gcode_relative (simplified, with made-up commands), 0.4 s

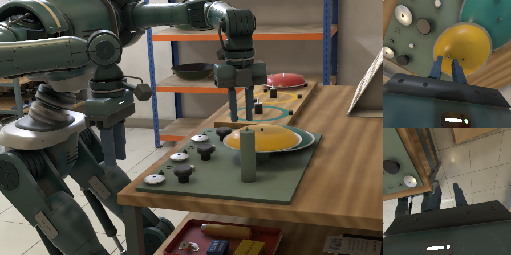R 351 -399 114, 1 -1 -100, -1 -100 1, 29. L 516 -99 122, 0 0 -100, 87 50 0, 24. Base. Camera 872 -1310 461, -35 89 -28, 93 35 -6

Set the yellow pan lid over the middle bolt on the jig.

T2 G91 G1 X1.9 Y0.0 Z-7.0 A0.0 B0.0 C0.5 S24.2
